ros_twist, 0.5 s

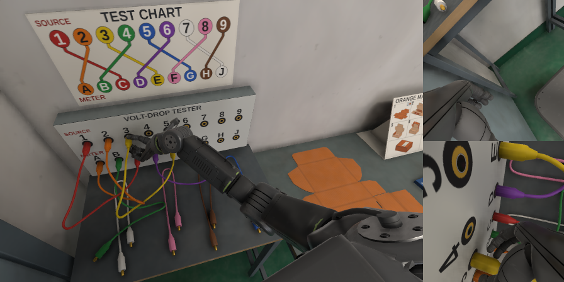R 650 11 1079, 69 71 10, -1 16 -99, 31, tips 11 18 104, 20 62 105, 5 61 105, -9 34 52, -18 33 47. L 124 223 792, -34 6 -94, -94 4 34, 81, tips 13 10 103, 18 -89 104, 3 -90 105, -11 -90 102, -24 -88 86. Base. Head -26 47. Camera 124 -34 1574, 61 -30 -73, -43 -90 0

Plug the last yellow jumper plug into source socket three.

right_twist: {linear: {x: -0.031, y: -0.058, z: 0.100}, angular: {x: -0.07, y: -0.12, z: 0.11}}
right_gripper: {position: 0.029}
right_thumb: {thumb_x: 0.003, thumb_y: 0.003, thumb_z: 0.002}
right_index: {index_x: 0.000, index_y: 0.000, index_z: 0.000}
right_middle: {middle_x: 0.000, middle_y: 0.000, middle_z: 0.000}
right_ring: {ring_x: 0.001, ring_y: -0.001, ring_z: 0.004}
right_little: {little_x: 0.000, little_y: 0.000, little_z: 0.002}
left_twist: {linear: {x: 0.000, y: 0.000, z: 0.000}, angular: {x: 0.00, y: 0.00, z: 0.00}}
left_gripper: {position: 0.081}
left_thumb: {thumb_x: 0.000, thumb_y: 0.000, thumb_z: 0.000}
left_index: {index_x: 0.000, index_y: 0.000, index_z: 0.000}
left_middle: {middle_x: 0.000, middle_y: 0.000, middle_z: 0.000}
left_ring: {ring_x: 0.000, ring_y: 0.000, ring_z: 0.000}
left_little: {little_x: 0.000, little_y: 0.000, little_z: 0.000}
cmd_vel: {linear: {x: 0.000, y: 0.000}, angular: {z: 0.000}}
head: {pan: 0.00, tilt: 0.00}
